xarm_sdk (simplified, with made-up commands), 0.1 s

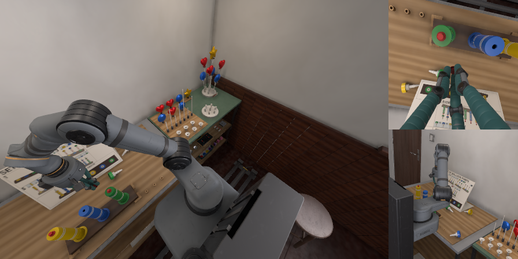R 449 324 216, -1 -1 -100, -81 59 0, 10. Base. Camera -6 115 847, 45 -44 -78, -70 -71 0
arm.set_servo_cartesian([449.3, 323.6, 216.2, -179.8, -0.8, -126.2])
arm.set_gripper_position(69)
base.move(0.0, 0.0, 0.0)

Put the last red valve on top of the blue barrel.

arm.set_servo_cartesian([415.0, 361.4, 234.2, -179.7, -0.3, -126.2])
arm.set_gripper_position(3)
base.move(0.0, 0.2, 0.0)
